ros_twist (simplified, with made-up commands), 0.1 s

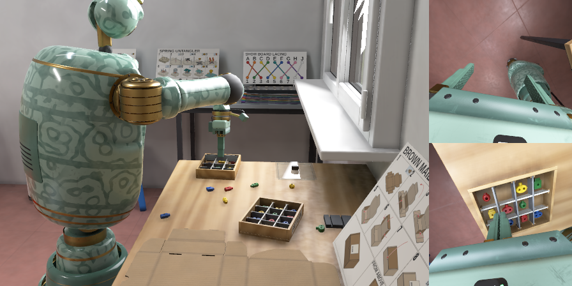R 525 32 49, -13 -14 -98, -69 -70 19, 2. L 347 403 131, 0 0 -100, 0 -100 0, 110. Base. Camera -401 -1282 574, 54 79 -29, 82 -57 -1

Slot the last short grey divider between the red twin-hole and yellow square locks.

right_twist: {linear: {x: -0.012, y: -0.007, z: -0.009}, angular: {x: 0.31, y: -0.36, z: 0.01}}
right_gripper: {position: 0.000}
left_twist: {linear: {x: 0.000, y: 0.000, z: 0.000}, angular: {x: 0.00, y: 0.00, z: 0.00}}
left_gripper: {position: 0.110}
cmd_vel: {linear: {x: 0.000, y: 0.000}, angular: {z: 0.00}}
